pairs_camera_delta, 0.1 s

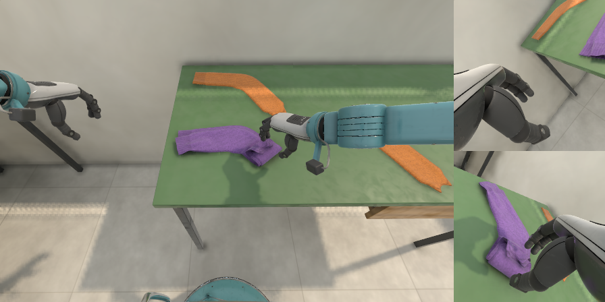R 123 -15 529, -10 47 88, -62 -72 31, 49, tips 15 14 125, 21 79 125, 4 79 125. L -339 -65 481, 0 58 81, -25 79 -57, 56, tips 15 -11 124, 21 -82 125, 4 -82 125. Base. Head 0 54. Camera 1286, 0 -58 -81

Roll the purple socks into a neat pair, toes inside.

R: position x=+0 y=+3 z=+6 grip=-6 thumb thumb_x=+0 thumb_y=+5 thumb_z=-1 index index_x=+0 index_y=-5 index_z=+0 middle middle_x=+0 middle_y=-5 middle_z=+0 | L: position x=+0 y=+0 z=+0 grip=+1 thumb thumb_x=+0 thumb_y=+0 thumb_z=+0 index index_x=-1 index_y=+0 index_z=+0 middle middle_x=+0 middle_y=+0 middle_z=+0
